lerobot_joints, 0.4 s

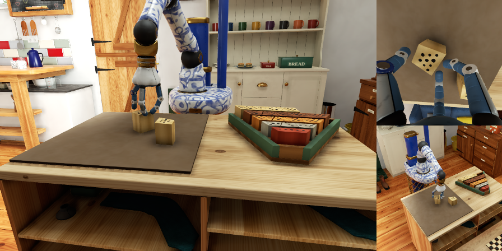R joints 22 36 20 91 -19 58 -54, 549 -87 85, -4 -7 -100, 51 85 -8, 54, tips 0 -70 147, 15 9 147, -15 9 147. Torso joints 480. Base. Camera 1320 185 285, -94 -16 -30, -16 99 -2
{"j1.pos": 21.8, "j2.pos": 36.1, "j3.pos": 19.7, "j4.pos": 91.3, "j5.pos": -18.6, "j6.pos": 57.7, "j7.pos": -54.0, "grip.pos": 38, "thumb_x.pos": 0.0, "thumb_y.pos": -70.0, "thumb_z.pos": 146.5, "index_x.pos": 14.8, "index_y.pos": 8.7, "index_z.pos": 146.7, "middle_x.pos": -15.4, "middle_y.pos": 8.7, "middle_z.pos": 146.6, "t1.pos": 480.1, "forward.pos": 0.0, "left.pos": 0.0, "turn_left.pos": 0.0}

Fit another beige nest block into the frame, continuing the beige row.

{"j1.pos": 22.0, "j2.pos": 37.0, "j3.pos": 19.2, "j4.pos": 92.3, "j5.pos": -19.1, "j6.pos": 55.7, "j7.pos": -53.8, "grip.pos": 38, "thumb_x.pos": 0.0, "thumb_y.pos": -69.8, "thumb_z.pos": 146.4, "index_x.pos": 15.5, "index_y.pos": 9.3, "index_z.pos": 147.0, "middle_x.pos": -15.3, "middle_y.pos": 8.6, "middle_z.pos": 146.6, "t1.pos": 480.1, "forward.pos": 0.0, "left.pos": 0.2, "turn_left.pos": 0.0}
